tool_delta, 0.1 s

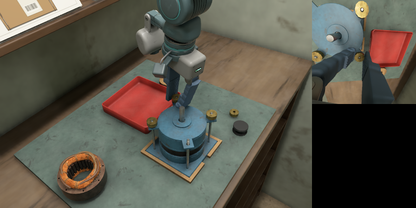R 17 424 504, -9 99 11, -63 -14 76, 23. Camera 545, -4 66 75, 100 6 0

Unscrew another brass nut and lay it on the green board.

R506499499499508441477
